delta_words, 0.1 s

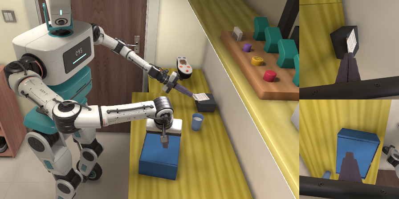R 113 765 723, 15 95 26, -98 10 18, 0. L 304 884 1260, 88 41 -23, 43 -90 2, 0. Base. Camera 974, 4 60 80, 100 -6 0

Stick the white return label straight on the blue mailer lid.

R right 0 L right 0 tipaway 0 B500500500
